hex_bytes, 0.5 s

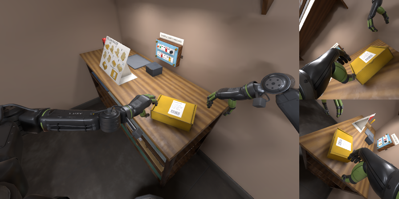R 320 414 369, -1 100 1, -74 -1 67, 57, tips 15 11 124, 21 83 125, 4 83 125, -12 83 122, -28 86 109. L 7 426 380, 38 82 44, -54 58 -61, 47, tips 15 -16 125, 21 -78 126, 4 -78 125, -12 -78 122, -27 -80 110. Base. Head 12 43. Camera 586, 0 69 72, 100 0 0

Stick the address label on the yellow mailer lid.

done
